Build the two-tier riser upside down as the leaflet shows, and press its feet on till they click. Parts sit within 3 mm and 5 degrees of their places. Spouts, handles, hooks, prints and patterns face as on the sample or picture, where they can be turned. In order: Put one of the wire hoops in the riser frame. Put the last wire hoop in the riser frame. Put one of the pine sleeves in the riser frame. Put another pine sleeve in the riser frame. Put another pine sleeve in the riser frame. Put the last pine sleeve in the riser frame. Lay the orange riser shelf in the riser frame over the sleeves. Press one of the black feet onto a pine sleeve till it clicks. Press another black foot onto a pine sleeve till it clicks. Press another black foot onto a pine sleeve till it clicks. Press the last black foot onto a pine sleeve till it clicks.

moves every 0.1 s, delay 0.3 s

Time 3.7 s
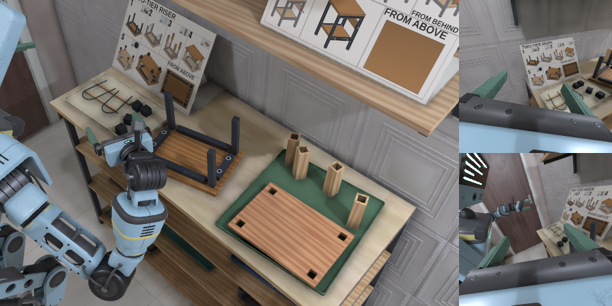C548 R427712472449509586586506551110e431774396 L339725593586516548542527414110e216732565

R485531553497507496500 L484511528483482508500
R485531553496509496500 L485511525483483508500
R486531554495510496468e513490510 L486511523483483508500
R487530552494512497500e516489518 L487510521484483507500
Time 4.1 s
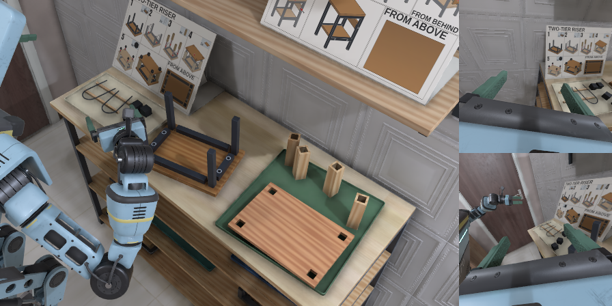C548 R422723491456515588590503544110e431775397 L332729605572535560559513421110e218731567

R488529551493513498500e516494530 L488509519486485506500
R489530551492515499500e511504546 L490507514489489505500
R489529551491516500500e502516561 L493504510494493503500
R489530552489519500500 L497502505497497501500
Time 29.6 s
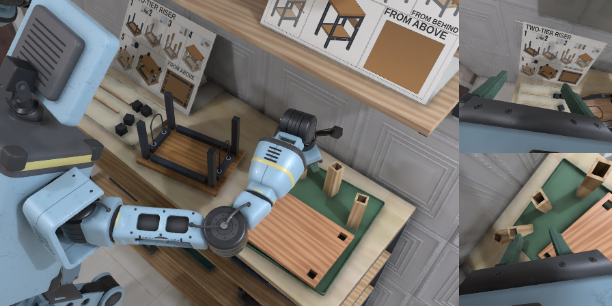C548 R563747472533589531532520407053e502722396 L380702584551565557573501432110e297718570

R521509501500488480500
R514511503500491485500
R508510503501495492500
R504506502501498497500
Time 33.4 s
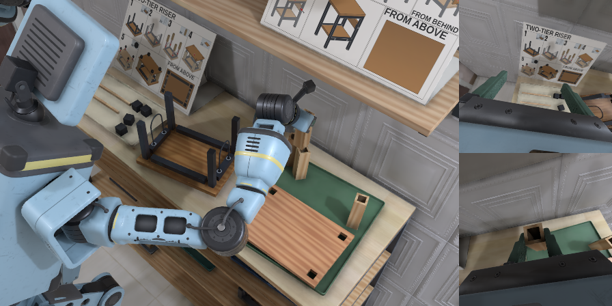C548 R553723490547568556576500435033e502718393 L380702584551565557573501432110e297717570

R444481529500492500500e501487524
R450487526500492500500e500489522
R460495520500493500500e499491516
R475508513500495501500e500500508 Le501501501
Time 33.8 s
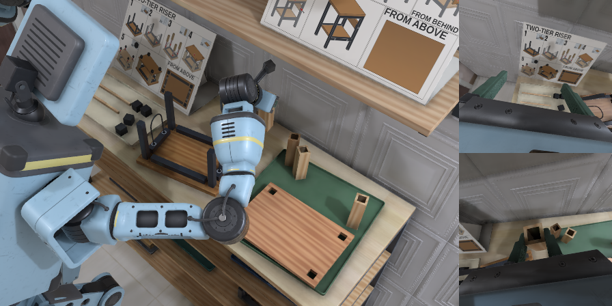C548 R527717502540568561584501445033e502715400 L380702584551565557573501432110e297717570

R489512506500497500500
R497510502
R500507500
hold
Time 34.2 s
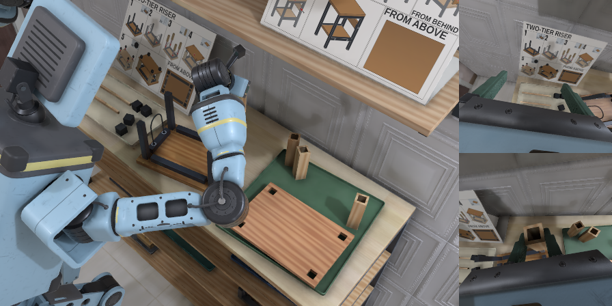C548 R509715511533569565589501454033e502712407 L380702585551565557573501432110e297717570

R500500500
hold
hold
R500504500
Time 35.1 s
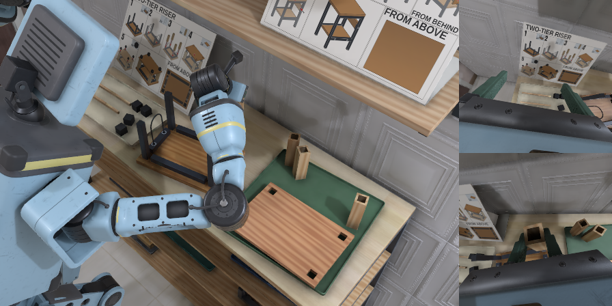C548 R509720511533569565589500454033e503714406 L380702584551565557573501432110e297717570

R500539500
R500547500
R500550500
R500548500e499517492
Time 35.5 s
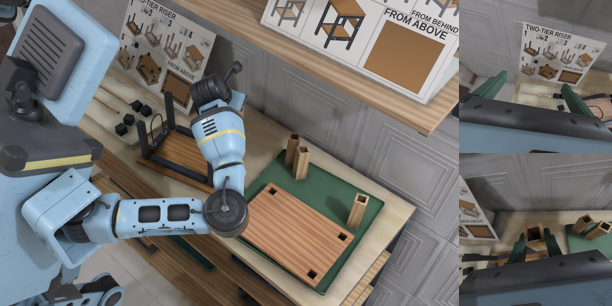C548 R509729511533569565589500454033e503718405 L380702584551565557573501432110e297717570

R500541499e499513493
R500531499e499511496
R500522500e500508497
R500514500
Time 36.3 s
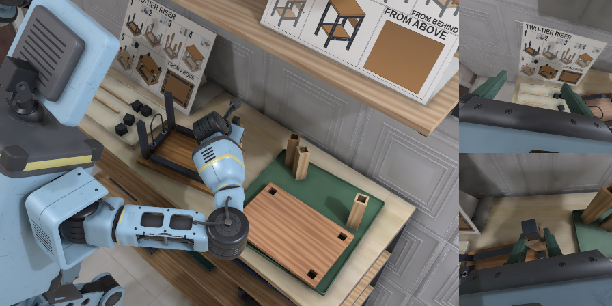C548 R509759511533569565589501454033e503730400 L380702584551565557573501432110e297718570

R500500500500500500521
hold
hold
hold
R500497500
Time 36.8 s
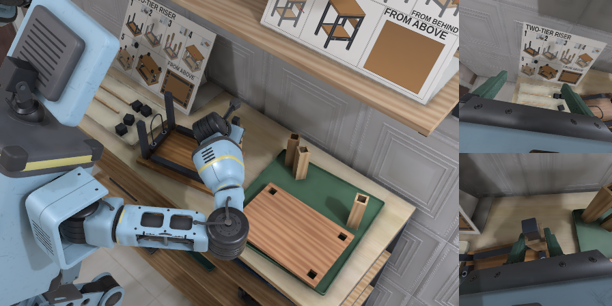C548 R509759511533569565589501454050e503730400 L380702584551565557573501432110e297717570

R500491499
R499480498
R498470497500499500500
R498459496500496500500
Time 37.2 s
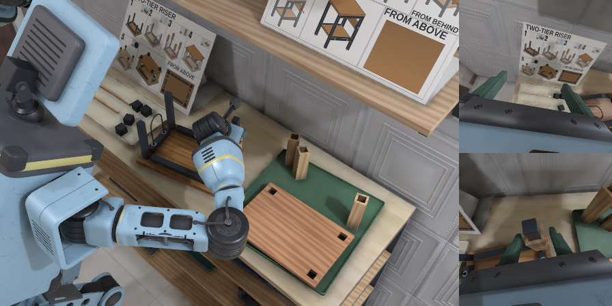C548 R509758511533569565589501453054e503730400 L380702584551565557573501432110e297717570

R499450495500493500500
R503447493500490500500
R509450490500487500500e498482491 Le500500499
R516464487501485500500
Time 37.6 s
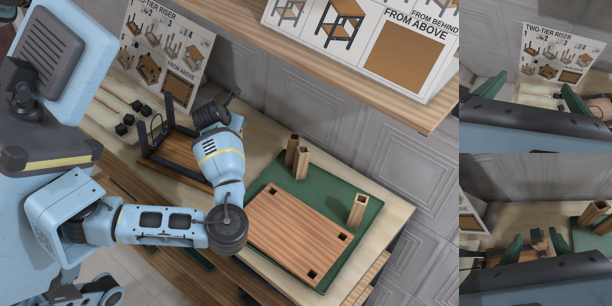C548 R508743509531569566590501457054e503726399 L380702584551565557573501432110e297717570

R524484485501485500500
R532508484500486500500 L500501500
R539525483500486500500
R546535480500486500500
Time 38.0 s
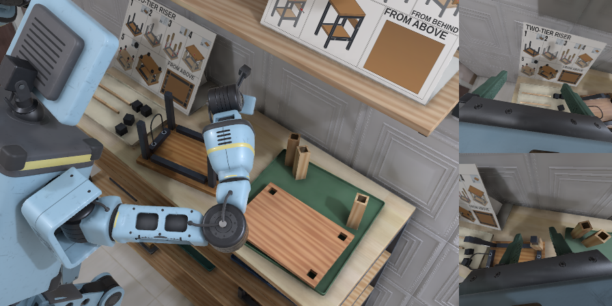C548 R515725504516568572598501478054e502719394 L380702584551565557573501432110e297717570

R549535478500487500500
R550531478500487500500
R548525479500488499500
R546521480500489499500
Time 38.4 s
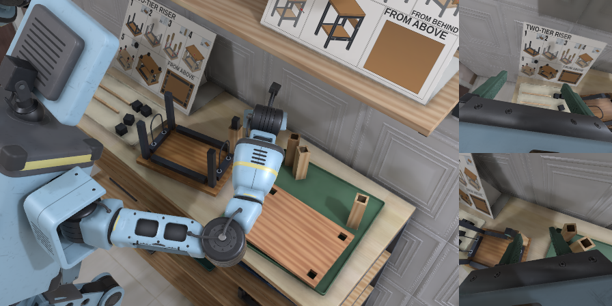C548 R531736497502568573600501496054e501724390 L380702584551565557573501432110e297717570

R541518483500490499500
R534517486500492499500
R522515493500495499500
R512513498499497499500
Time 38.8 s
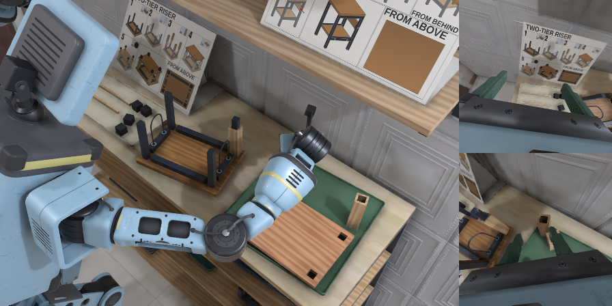C548 R551746489489568573599501513054e502728396 L380702584551565557573501432110e297717570

R505508500
R502503500
hold
R500500500500500500500
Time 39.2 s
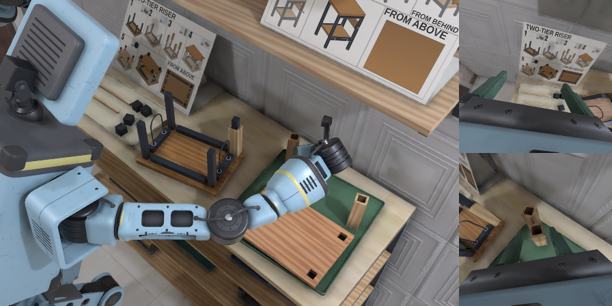C548 R559752486484568572598501521054e503728407 L380702584551565557573501432110e297717570

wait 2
R500505503
R499510507
R498516510
R497519511
R498517509
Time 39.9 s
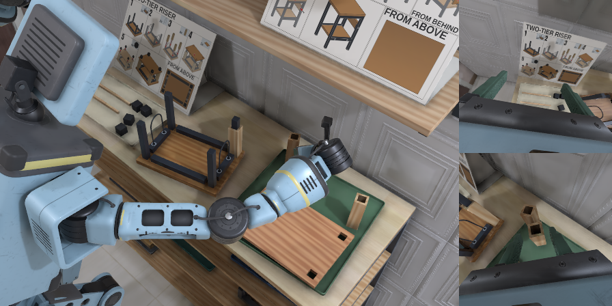C548 R560753487484568572598501521054e503729408 L380702584551565557573501432110e297717570

R499512507
R499507504
hold
hold
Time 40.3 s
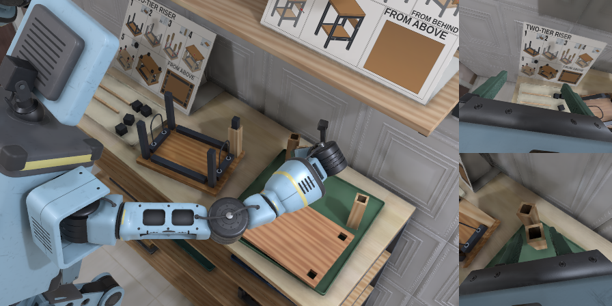C548 R559760491484568572598501521054e503732410 L380702584551565557573501432110e297717570

R501500500500500500460
R501500500500500500460
R500500500500500500460
R500499500500500500461
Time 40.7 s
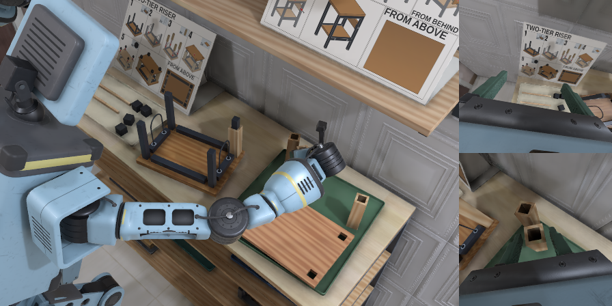C548 R558762492484568572598501521054e503733410 L380702584551565557573501432110e297717570

hold
hold
hold
hold
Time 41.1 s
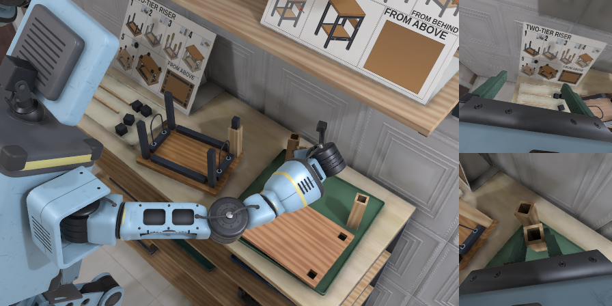C548 R559762492484568572598501521033e503733410 L380702584551565557573501432110e297717570

R498495499
R495488498
R491476496500501500500
R486465495500503500500e501487476
R479456496500505500500
R472452499500506500500
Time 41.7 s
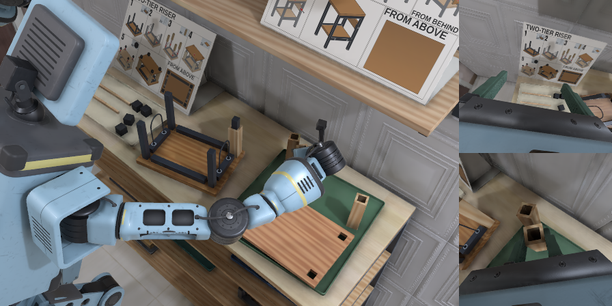C548 R558760492484568572598501521033e503732409 L380702584551565557573501432110e297717570

R466451504500506500500
R461454508500507501500
R457459511500508501500
R453463514500509500500
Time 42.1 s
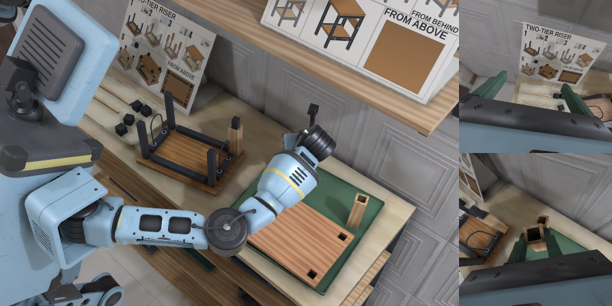C548 R549742490490568572599500514033e503726397 L380702584551565557573501432110e297718570

R451467518500509500500
R450471521500509501500e501486506
R449475524500509501500e501484513
R449478525501509500500e501482519
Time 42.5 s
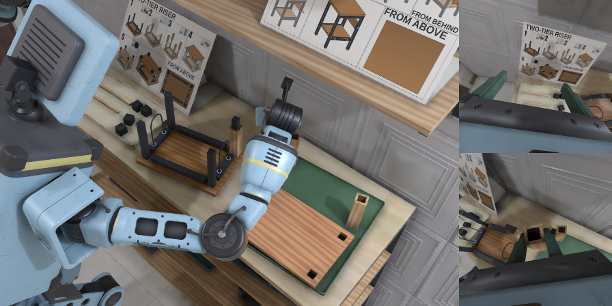C548 R528722495500568573600500500033e502720392 L380702584551565557573501432110e297718570

R448482527500509500500
R449485529500509501500
R449489532500510501500
R449493533500510500500
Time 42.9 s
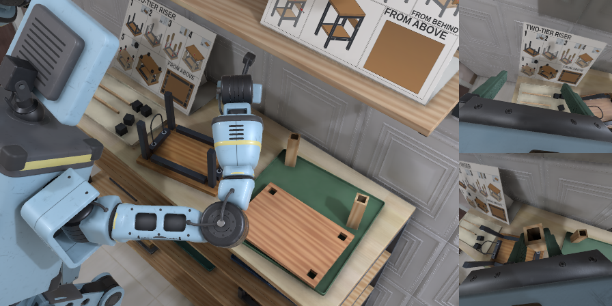C548 R506712505510568572599500487033e502712400 L380702584551565557573501432110e297718570

R451497534500509500500e491477547
R451500536500509500500
R452504537501509500500
R454508536500509500500
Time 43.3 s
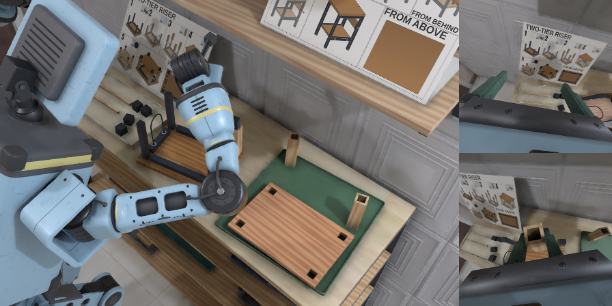C548 R487708516518569570597500474033e501706414 L380702584551565557573501432110e297718570

R460511531500509500500
R467514525500508500500
R480517515501505500500
R491517507e496504510
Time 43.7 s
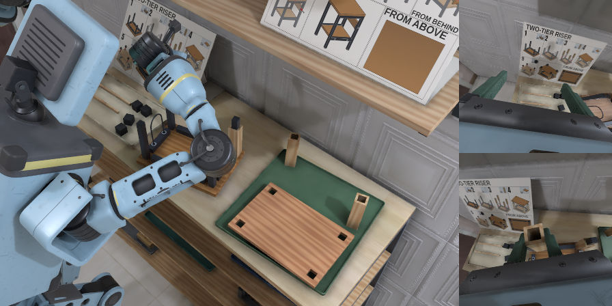C548 R466710531528569567592500462033e494698436 L380702584551565557574501432110e297718570

R498512502500501501500e500503502
hold
hold
hold
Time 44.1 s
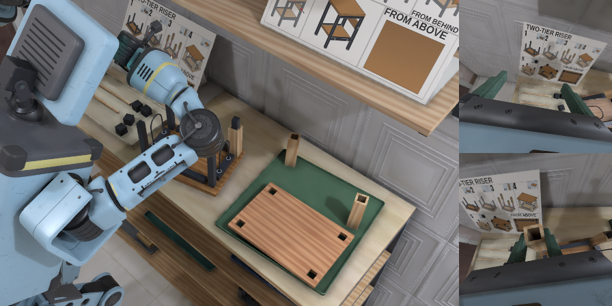C548 R456717539533568565589500454033e488698447 L380702584551565557573501432110e297718570

hold
R501504500
R500508500500499499500
R500509500
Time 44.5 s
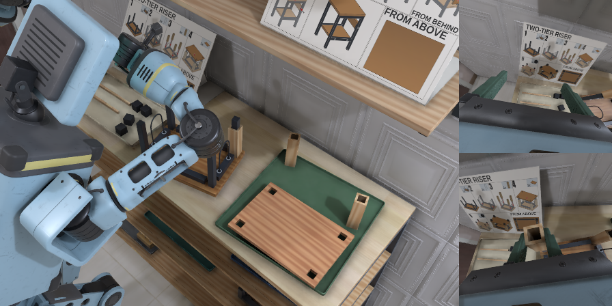C548 R456718539533569565589501454033e488698448 L380702584551565557573501432110e297718570

R500511500
R500518500
R500527500
R501538500
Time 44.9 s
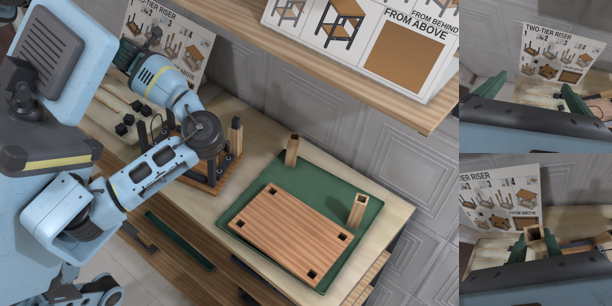C548 R456722539533569565589500455033e489700448 L380702584551565557573501432110e297718570

R500547499e505522501
R500551499e505524501
R500549500e504525501 Le499500500
R500542500e503523501
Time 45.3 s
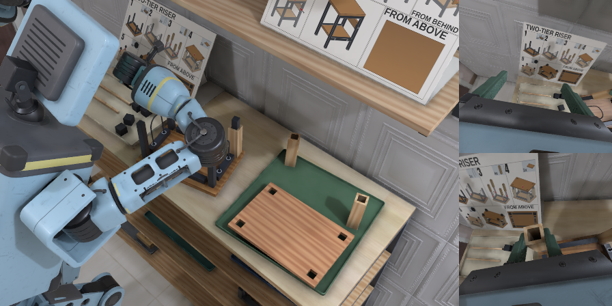C548 R456734539533569565589500455033e490705448 L380702584551565557573501432110e297718570

R500531500e502516500
R499521499
R499515500
R500508500
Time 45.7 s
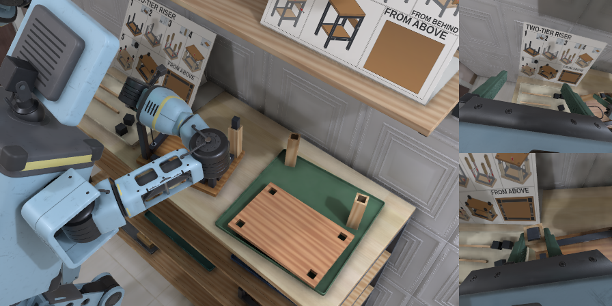C548 R456755539533568565589500455033e492717448 L380702584551565557573501432110e297717570

hold
hold
hold
R500499500500500500521
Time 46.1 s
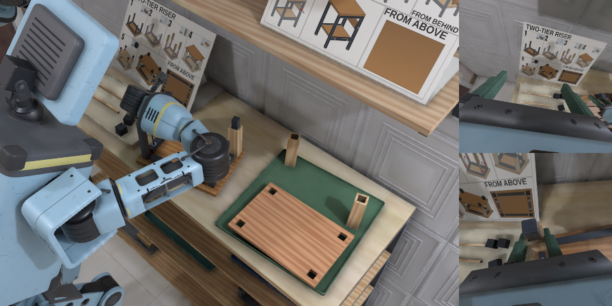C548 R456759539533568565589500455033e492719448 L380702584551565557573501432110e297717570

hold
hold
hold
R500497500
R500491499
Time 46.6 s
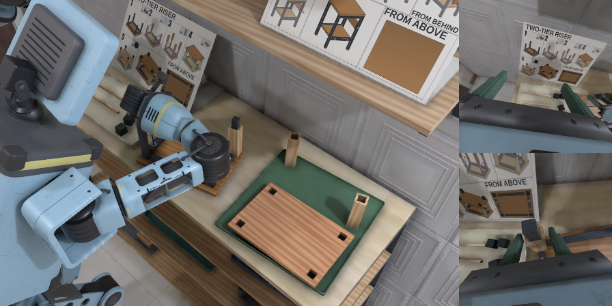C548 R456759539533569565589500455054e492719448 L380702584551565557573501432110e297717570

R499479498
R499465497
R500452495500499499500e499472494 Le500500499
R502442493e500468490
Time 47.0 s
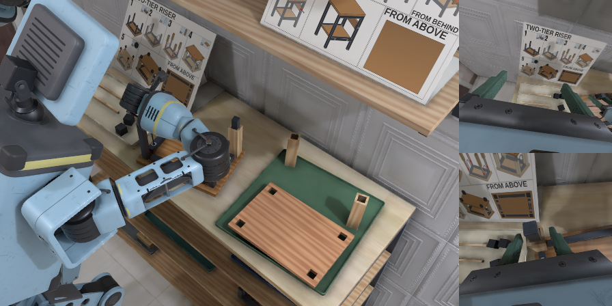C548 R456756538533569565589500455054e492719448 L380702584551565557573501432110e297717570

R507437490501498500500e501467483
R514438487501497500500
R525446482501497500500
R537458478500497500500
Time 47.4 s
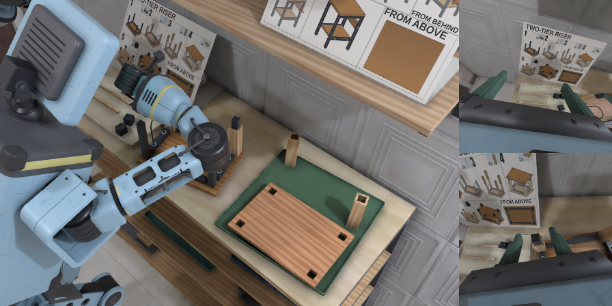C548 R456735536533568566590500456054e492708446 L380702584551565557573501432110e297717570

R547475476500497500500
R555492474501497500500
R559506474501497500500e514519451
R559512474501497500500
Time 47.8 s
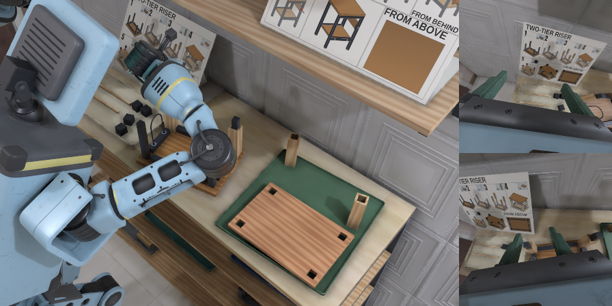C548 R469714528529567568592500460054e495700433 L380702584551565557573501432110e297717570

R558516474
R558518474501498499500
R557520475501497499500
R557522475500497500500
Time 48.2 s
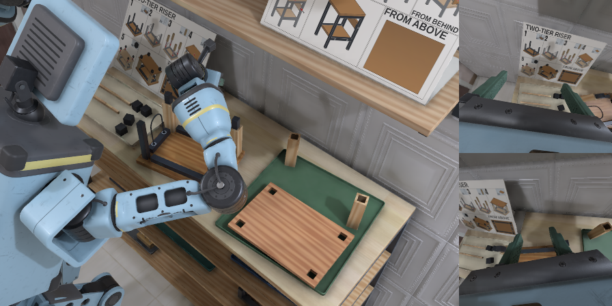C548 R497717516526566570593501464054e502710409 L380702584551565557573501432110e296717570

R555524476500497500500e498513472
R554526476501497499500
R554528478501498499500
R552532481501498500500
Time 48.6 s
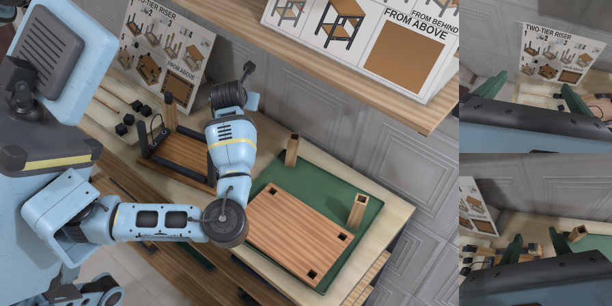C548 R519725507523566572595501468054e502716397 L380702584551565557573501432110e297717570

R547537486500497500500
R539540493500497499500
R528538500
R515530505
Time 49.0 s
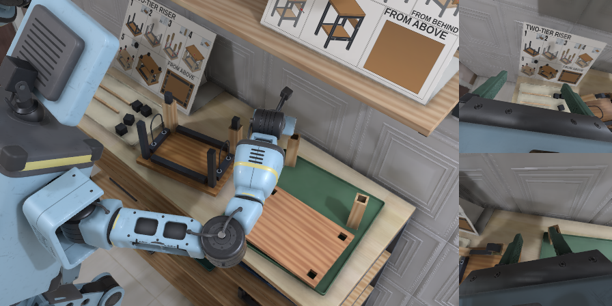C548 R541738498521565573596501472054e501722390 L380702584551565557573501432110e297717570

R506519506
R502509504
R500502501500500500500
hold
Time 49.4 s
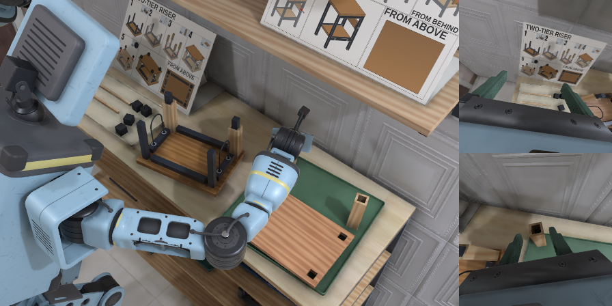C548 R552752499520564574597501474054e502728392 L380702584551565557573501432110e297717570

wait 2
R501503503
R501507505
R502513508
R502516510e501502508
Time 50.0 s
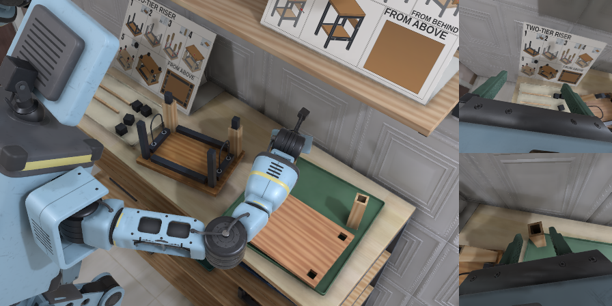C548 R552753499520564574597501474054e502729393 L380702584551565557573501432110e297717570

R502518511
R503516510
R502515508
R502510506
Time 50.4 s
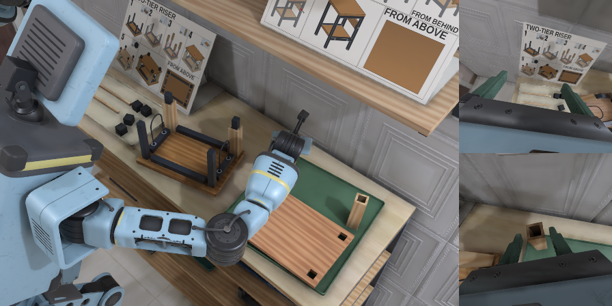C548 R553759503519564574597501474054e502730396 L380702584551565557573501432110e297717570

hold
hold
hold
R500500500500500500460
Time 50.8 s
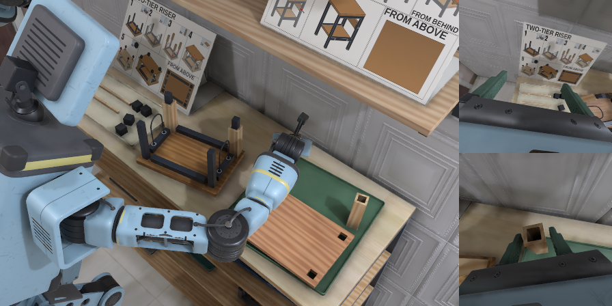C548 R554764506519564574597501474054e503732400 L380702584551565557573501432110e297717570

R500500500500500500460
R500500500500500500460
R500500500500500500466
hold
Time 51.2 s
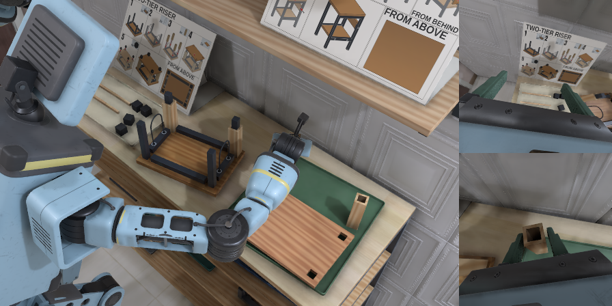C548 R554764506520564574597501474038e503732400 L380702584551565557573501432110e297717570

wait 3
R500494500
R499486500500499500500
R498473500500496500500
R496461500500493500500
